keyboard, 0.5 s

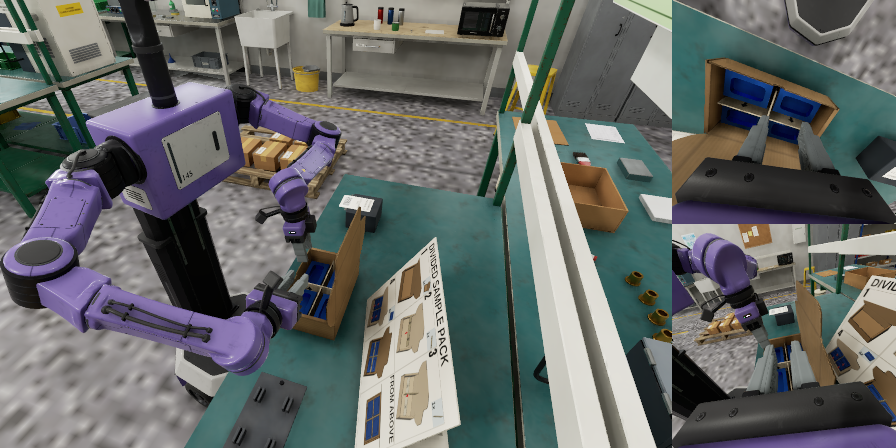R -86 564 502, 34 26 90, 93 0 -35, 22. L -90 666 697, 12 99 -2, 14 0 99, 42. Base. Camera 820, 0 63 77, 100 0 0

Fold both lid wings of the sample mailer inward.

R> d51 r16 s18 q2 z18 L> d40 r26 w47 k5 e17 l3 x42
